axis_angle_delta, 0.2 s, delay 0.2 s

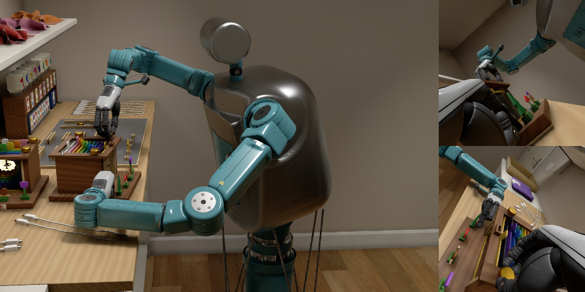R 483 -120 154, 0 1 -100, 66 75 0, 15, tips 18 33 123, 24 63 123, 5 64 124. L 511 66 28, -24 -73 -64, 20 60 -77, 0, tips 21 -44 81, 17 -50 125, 6 -44 75. Base. Camera 705 1598 638, -30 -91 -30, -95 31 1

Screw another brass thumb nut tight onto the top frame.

right position: 0.0 0.3 -0.2; rotation: -0.01 0.00 -1.00 29.6; gripper: 0.0; thumb: 0.0 2.5 -1.1; index: -0.2 -1.1 -0.3; middle: 0.1 -1.3 -0.5
left position: 0.0 0.0 -0.3; rotation: 0.98 0.14 -0.12 0.2; thumb: 0.0 0.0 0.0; index: -0.1 -0.2 0.0; middle: 0.0 0.0 0.0
base: 0.0 0.0 0.0
